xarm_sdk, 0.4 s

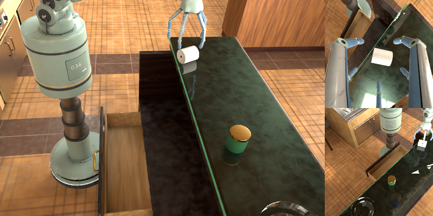R 552 302 1276, 0 0 -100, 88 47 0, 147, tips 0 -79 192, 75 -24 191, 47 65 191, -47 65 191, -75 -24 191. Camera 1088 -676 1885, -39 61 -69, 80 60 7
arm.set_servo_cartesian([551.6, 302.4, 1276.1, -179.9, 0.0, 118.1])
arm.set_gripper_position(685)
arm.move_thumb(0.0, -79.5, 191.6)
arm.move_index(74.7, -24.3, 191.0)
arm.move_middle(46.9, 64.5, 191.3)
arm.move_ring(-46.9, 64.6, 191.3)
arm.move_little(-74.7, -24.3, 191.0)

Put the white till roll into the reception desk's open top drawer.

arm.set_servo_cartesian([550.4, 301.8, 1218.7, -179.9, 0.0, 117.6])
arm.set_gripper_position(623)
arm.move_thumb(0.0, -75.6, 191.6)
arm.move_index(65.0, -21.1, 191.0)
arm.move_middle(42.6, 58.8, 191.3)
arm.move_ring(-42.6, 58.8, 191.3)
arm.move_little(-65.0, -21.1, 191.0)
